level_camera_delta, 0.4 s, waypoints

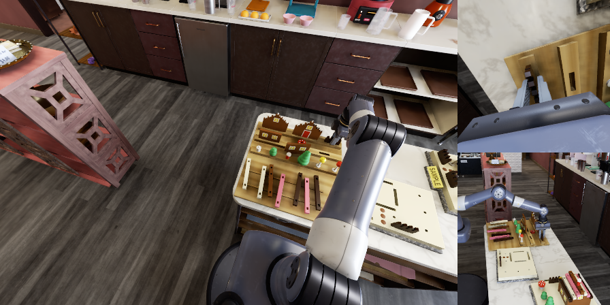R 512 701 558, 0 100 0, -32 0 -95, 18. Base. Camera 752, 0 82 57, 100 0 0

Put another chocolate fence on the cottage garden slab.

R500492500500500500490 B500500500
